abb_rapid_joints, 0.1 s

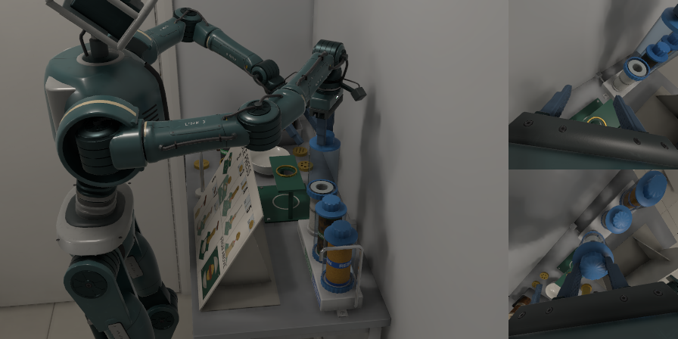R joints 94 0 -80 57 87 -101 -94, 538 22 326, 0 -1 -100, -48 -87 1, 43. L joints 90 65 -106 109 -98 29 2, 528 205 233, 53 -50 -69, -70 -71 -2, 77. Torso joints 485. Base. Camera 267 -1341 1070, 6 85 -52, 100 -8 -1
T_ROB_R: MoveAbsJ [93.6,0.3,-80.5,56.9,87.4,-100.7,-94.4], vmax, fine, tool0;
T_ROB_R: g_MoveTo 42.8;
T_ROB_L: MoveAbsJ [90.2,64.5,-106.0,109.1,-98.0,28.6,1.9], vmax, fine, tool0;
T_ROB_L: g_MoveTo 77.1;
Set_torso [485.1];
Set_base [0.0,0.0,0.0];

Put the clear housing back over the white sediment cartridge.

T_ROB_R: MoveAbsJ [89.6,1.3,-82.4,58.9,85.3,-96.8,-93.6], vmax, fine, tool0;
T_ROB_R: g_MoveTo 32.0;
T_ROB_L: MoveAbsJ [89.9,66.4,-105.9,111.2,-102.4,29.2,9.0], vmax, fine, tool0;
